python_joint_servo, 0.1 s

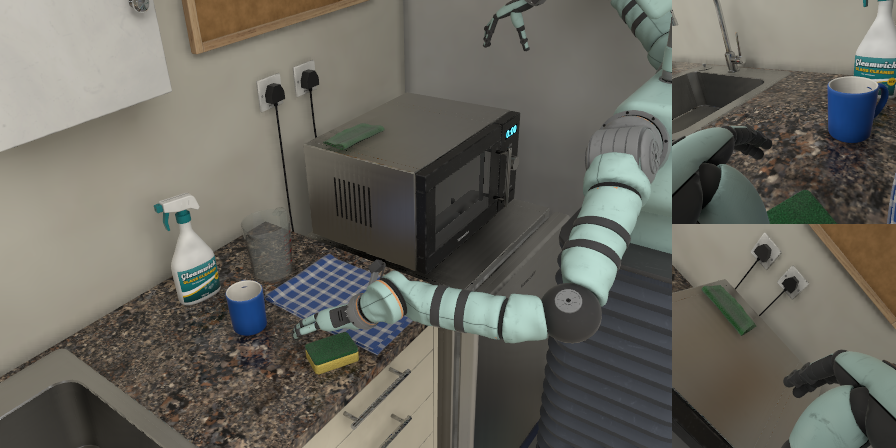R joints 114 59 -64 113 -129 118 -141, 395 -85 482, 0 0 -100, 100 0 0, 81, tips 13 -10 103, 18 89 104, 3 90 105. L joints -14 58 14 89 70 -42 64, 405 594 91, 49 -37 -79, -61 -79 0, 81, tips 13 27 93, 18 -105 94, 3 -105 95. Torso joints 383. Camera -274 1296 871, 59 -65 -49, -77 -64 -7
right.servo_j([1.991, 1.034, -1.117, 1.968, -2.257, 2.066, -2.457])
right.gripper.move(0.081)
right.move_thumb(0.013, -0.010, 0.103)
right.move_index(0.018, 0.089, 0.104)
right.move_middle(0.003, 0.090, 0.105)
left.servo_j([-0.252, 1.019, 0.251, 1.551, 1.223, -0.736, 1.125])
left.gripper.move(0.081)
left.move_thumb(0.013, 0.027, 0.093)
left.move_index(0.018, -0.105, 0.094)
left.move_middle(0.003, -0.105, 0.095)
torso.move(0.383)

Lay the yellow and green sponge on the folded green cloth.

right.servo_j([1.991, 1.033, -1.118, 1.967, -2.257, 2.066, -2.457])
left.servo_j([-0.222, 0.985, 0.212, 1.501, 1.214, -0.694, 1.065])
left.move_thumb(0.013, 0.025, 0.094)
left.move_index(0.018, -0.104, 0.095)
left.move_middle(0.003, -0.103, 0.096)
